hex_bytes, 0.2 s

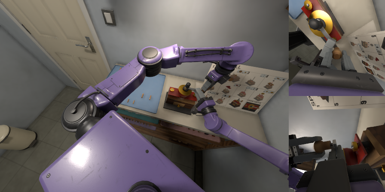R 324 483 341, -14 0 99, 0 100 0, 7. L 356 437 334, 0 100 -1, 88 0 47, 31. Base. Head 40 58. Camera 662, 0 85 53, 100 0 0

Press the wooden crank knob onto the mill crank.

800800800800800800FFF8037FC85D800800800C7B800800800800800
